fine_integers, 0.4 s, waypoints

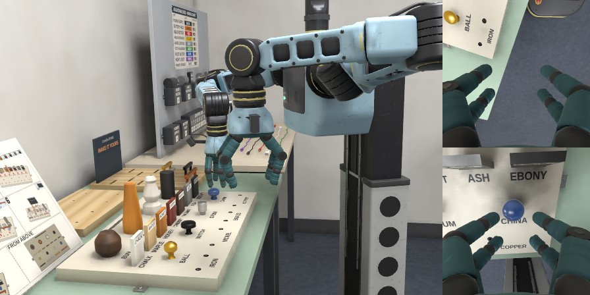R 309 -101 886, -1 -3 -100, -36 -93 3, 41, tips 19 -28 131, 19 28 131, -19 26 131, -19 -27 131. L 303 362 1013, 0 0 -100, -100 0 0, 60, tips 18 38 131, 19 -38 131, -19 -38 131, -19 38 131. Base. Camera 464 1192 1238, -12 -97 -19, -99 13 -4
30866,-10072,88579,30569,-5715,-82,4053,1871,-2844,13068,1857,2829,13087,-1857,2633,13058,-1857,-2655,13057,30310,36180,101282,22219,-22132,-4,6009,1837,3805,13108,1857,-3824,13077,-1857,-3823,13087,-1857,3795,13068,0,0,0

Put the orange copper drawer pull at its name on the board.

31914,-17276,91579,28276,-13204,10,4072,1871,-2821,13065,1857,2876,13129,-1857,2672,13063,-1857,-2734,13072,30315,36140,101297,22363,-22053,-31,6013,1929,3896,13080,1857,-3880,13075,-1857,-3841,13088,-1857,3823,13069,-6,-1,-2
